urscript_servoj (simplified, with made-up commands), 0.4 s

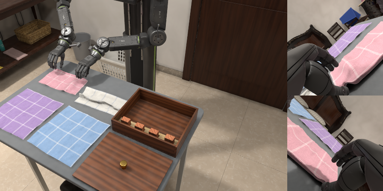R joints -4 51 -46 109 -44 -35 91, 429 -218 37, 45 6 -89, 88 14 46, 42, tips 13 12 104, 18 66 105, 3 67 105, -10 67 102, -23 68 92. L joints 0 6 -53 94 -52 -49 66, 429 -48 37, 45 -7 -89, -88 14 -45, 42, tips 13 -12 105, 17 -66 105, 3 -66 105, -10 -67 102, -23 -68 92. Torso joints 872. Base. Camera 1212 767 848, -65 -37 -66, -49 87 0
right: servoj([-0.0675, 0.8887, -0.8034, 1.8982, -0.7632, -0.6130, 1.5863])
right: rq_move(122)
right: set_thumb([0.013, 0.012, 0.104])
right: set_index([0.018, 0.066, 0.105])
right: set_middle([0.003, 0.067, 0.105])
right: set_ring([-0.010, 0.067, 0.102])
right: set_little([-0.023, 0.068, 0.092])
left: servoj([0.0010, 0.1081, -0.9186, 1.6401, -0.9044, -0.8584, 1.1606])
left: rq_move(123)
left: set_thumb([0.013, -0.012, 0.105])
left: set_index([0.017, -0.066, 0.105])
left: set_middle([0.003, -0.066, 0.105])
left: set_ring([-0.010, -0.067, 0.102])
left: set_little([-0.023, -0.068, 0.092])
set_torso([0.872])
set_base([0.000, 0.000, 0.0000])

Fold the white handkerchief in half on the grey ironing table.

right: servoj([0.1003, 0.9881, -0.8936, 2.0165, -0.3434, -0.7214, 1.3505])
right: set_thumb([0.012, 0.012, 0.104])
right: set_index([0.018, 0.067, 0.105])
right: set_middle([0.004, 0.066, 0.105])
right: set_little([-0.023, 0.067, 0.092])
left: servoj([0.0619, 0.0894, -0.8880, 1.7516, -0.6212, -1.0245, 0.9082])
left: set_little([-0.024, -0.069, 0.092])
set_base([0.000, 0.000, -0.0001])
